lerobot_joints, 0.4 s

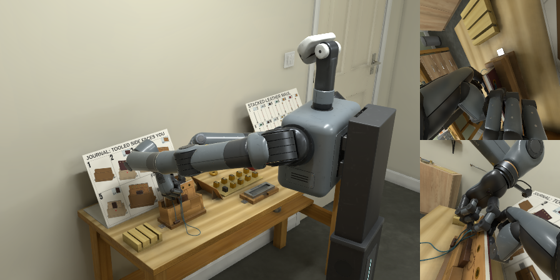R joints 43 21 -42 73 81 -49 -28, 617 64 114, -12 38 -92, 50 82 28, 0, tips 17 38 107, 24 52 108, 6 44 68, -13 40 59. L joints 67 30 -77 36 -69 95 -63, 573 67 126, -26 -78 -57, 49 -62 62, 0, tips 17 -39 107, 24 -50 109, 6 -44 68, -13 -41 60. Torso joints 720. Base. Camera -459 1385 1058, 51 -76 -39, -83 -56 1
{"right_j1.pos": 43.2, "right_j2.pos": 20.7, "right_j3.pos": -41.5, "right_j4.pos": 72.7, "right_j5.pos": 81.4, "right_j6.pos": -49.3, "right_j7.pos": -27.8, "right_grip.pos": 0, "right_thumb_x.pos": 17.2, "right_thumb_y.pos": 37.7, "right_thumb_z.pos": 106.8, "right_index_x.pos": 24.4, "right_index_y.pos": 51.7, "right_index_z.pos": 108.3, "right_middle_x.pos": 5.6, "right_middle_y.pos": 44.1, "right_middle_z.pos": 67.5, "right_ring_x.pos": -13.3, "right_ring_y.pos": 40.3, "right_ring_z.pos": 59.4, "left_j1.pos": 67.3, "left_j2.pos": 29.6, "left_j3.pos": -77.5, "left_j4.pos": 36.4, "left_j5.pos": -68.9, "left_j6.pos": 95.1, "left_j7.pos": -63.2, "left_grip.pos": 0, "left_thumb_x.pos": 16.8, "left_thumb_y.pos": -39.4, "left_thumb_z.pos": 107.3, "left_index_x.pos": 24.2, "left_index_y.pos": -50.1, "left_index_z.pos": 109.2, "left_middle_x.pos": 5.6, "left_middle_y.pos": -43.7, "left_middle_z.pos": 67.6, "left_ring_x.pos": -13.3, "left_ring_y.pos": -41.4, "left_ring_z.pos": 60.4, "t1.pos": 719.8, "forward.pos": 0.0, "left.pos": 0.0, "turn_left.pos": 0.0}

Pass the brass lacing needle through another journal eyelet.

{"right_j1.pos": 43.2, "right_j2.pos": 20.7, "right_j3.pos": -41.5, "right_j4.pos": 72.7, "right_j5.pos": 81.5, "right_j6.pos": -49.3, "right_j7.pos": -27.9, "right_grip.pos": 0, "right_thumb_x.pos": 18.1, "right_thumb_y.pos": 44.7, "right_thumb_z.pos": 103.8, "right_index_x.pos": 23.3, "right_index_y.pos": 44.3, "right_index_z.pos": 104.4, "right_middle_x.pos": 5.6, "right_middle_y.pos": 45.1, "right_middle_z.pos": 63.6, "right_ring_x.pos": -13.3, "right_ring_y.pos": 41.3, "right_ring_z.pos": 57.4, "left_j1.pos": 67.3, "left_j2.pos": 29.6, "left_j3.pos": -77.5, "left_j4.pos": 36.4, "left_j5.pos": -68.9, "left_j6.pos": 95.1, "left_j7.pos": -63.3, "left_grip.pos": 3, "left_thumb_x.pos": 17.0, "left_thumb_y.pos": -31.2, "left_thumb_z.pos": 108.1, "left_index_x.pos": 25.3, "left_index_y.pos": -60.7, "left_index_z.pos": 109.0, "left_middle_x.pos": 5.6, "left_middle_y.pos": -43.6, "left_middle_z.pos": 74.8, "left_ring_x.pos": -13.3, "left_ring_y.pos": -40.4, "left_ring_z.pos": 65.4, "t1.pos": 719.8, "forward.pos": 0.0, "left.pos": 0.0, "turn_left.pos": 0.0}
